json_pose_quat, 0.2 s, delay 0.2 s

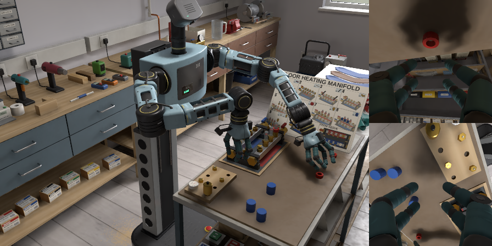R 463 -199 174, 0 0 -100, -87 50 0, 37, tips 19 -27 131, 19 27 131, -19 26 131, -19 -26 131. L 707 69 78, 62 -17 -77, 26 97 0, 42, tips 19 29 131, 19 -29 131, -19 -29 131, -19 29 131. Base. Camera 996 -1211 889, -54 71 -46, 80 60 -2
{"right": {"position": [0.463, -0.199, 0.174], "rotation": [0.001, -0.500, 0.866, 0.001], "gripper": 0.037, "thumb": [0.019, -0.027, 0.131], "index": [0.019, 0.027, 0.131], "middle": [-0.019, 0.026, 0.131], "ring": [-0.019, -0.026, 0.131]}, "left": {"position": [0.707, 0.069, 0.078], "rotation": [0.337, 0.122, 0.932, -0.046], "gripper": 0.042, "thumb": [0.019, 0.029, 0.131], "index": [0.019, -0.029, 0.131], "middle": [-0.019, -0.029, 0.131], "ring": [-0.019, 0.029, 0.131]}, "base": [0.000, 0.000, 0.000]}

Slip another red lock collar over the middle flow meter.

{"right": {"position": [0.464, -0.198, 0.174], "index": [0.019, 0.027, 0.132], "middle": [-0.019, 0.027, 0.131], "ring": [-0.019, -0.027, 0.131]}, "left": {"position": [0.706, 0.070, 0.037], "rotation": [0.339, 0.127, 0.931, -0.045]}}
